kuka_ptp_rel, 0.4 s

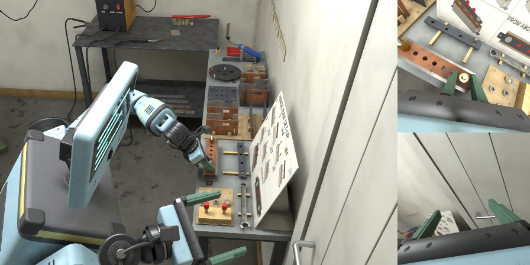R joints 62 102 33 134 78 -64 -109, 413 -342 1260, 99 8 -7, 5 -96 -29, 110. L joints 139 49 -100 117 -115 70 68, 589 197 885, 59 -6 -81, -10 -99 0, 29. Torso joints 281. Base. Camera 212 -747 1827, 26 75 -61, 95 -32 1

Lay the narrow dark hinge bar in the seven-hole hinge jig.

R: PTP_REL {A1 0.01, A2 -0.06, A3 -0.03, A4 0.03, A5 -0.03, A6 -0.03, A7 -0.01}
L: PTP_REL {A1 3.53, A2 -0.34, A3 2.48, A4 -1.33, A5 5.21, A6 2.91, A7 -2.53}
